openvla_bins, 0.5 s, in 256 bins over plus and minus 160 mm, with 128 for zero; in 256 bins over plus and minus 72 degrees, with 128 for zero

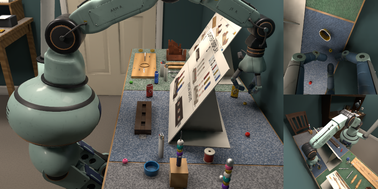R 409 -13 1060, 0 88 48, 96 14 -26, 22, tips 0 -19 132, 17 9 132, -17 9 132. Base. Camera 548, 0 -88 -47

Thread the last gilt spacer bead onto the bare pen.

129 132 131 128 128 128 40 128 128 128 128 128 128 128 128 128 128 128 128
